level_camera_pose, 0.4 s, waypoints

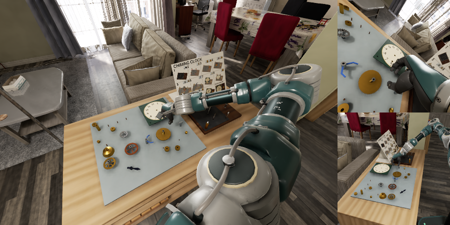R -7 548 453, -2 100 1, -49 -2 87, 30, tips 15 24 124, 24 70 125, 6 69 125, -10 40 66, -21 39 59. Base. Head -49 47. Camera 649, 0 73 68, 100 0 0
R498637363498600501451498587030t500500500i500500500m500500500r500500500l500500500 B500500500 E500500

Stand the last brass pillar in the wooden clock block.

R462637363499600500436499577030r500500499l501500499 E501500
